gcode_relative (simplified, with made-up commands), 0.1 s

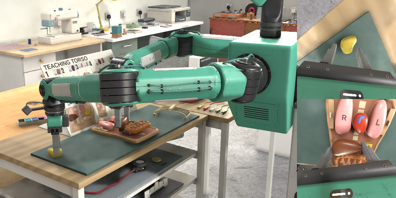R 548 175 847, 0 0 -100, 16 -99 0, 76. L 645 447 819, 0 1 -100, 61 -79 0, 51. Camera -296 1529 1411, 46 -84 -29, -88 -47 0

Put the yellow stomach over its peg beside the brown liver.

T1 G91 G1 X-0.5 Y-0.4 Z-2.9 A0.1 B-0.2 C0.0 S65.6
T2 G91 G1 X0.0 Y-0.1 Z-2.9 A0.0 B0.0 C0.2 S51.2
